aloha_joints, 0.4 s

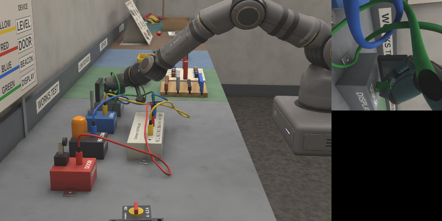R joints -16 60 -30 80 -106 19 104, 670 -162 921, 17 -67 -73, 96 -4 27, 0, tips 7 32 103, 13 50 106, 6 38 52. Torso joints 588. Base. Camera 461 1190 1290, 3 -96 -29, -100 -3 1
[-0.272, 1.041, -0.530, 1.398, -1.858, 0.325, 1.815, 0.00, 0.007, 0.032, 0.103, 0.013, 0.050, 0.106, 0.006, 0.038, 0.052, 0.588, 0.000, 0.000, 0.000]

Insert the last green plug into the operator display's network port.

[-0.275, 1.019, -0.534, 1.410, -1.836, 0.313, 1.781, 0.00, 0.015, 0.054, 0.093, 0.018, 0.022, 0.092, 0.005, 0.038, 0.052, 0.587, 0.000, 0.000, 0.000]
